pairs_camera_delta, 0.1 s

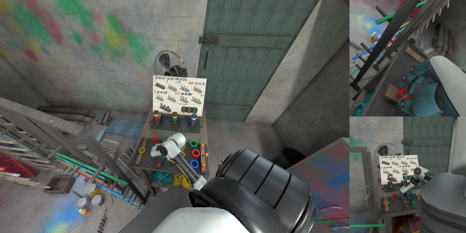R -96 259 714, 0 70 71, -99 -9 9, 14, tips 15 31 124, 24 60 125, 6 61 125, -9 41 58, -21 39 53. Base. Head -40 45. Camera 1538, 0 -70 -71

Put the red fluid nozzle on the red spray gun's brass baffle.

position x=-4 y=-29 z=+2 grip=-14 thumb thumb_x=+2 thumb_y=+18 thumb_z=-6 index index_x=-2 index_y=-9 index_z=-3 middle middle_x=+0 middle_y=-8 middle_z=-3 ring ring_x=-1 ring_y=+1 ring_z=-1 little little_x=+0 little_y=+1 little_z=-1 | base forward=+0 left=+0 turn_left=+0.0
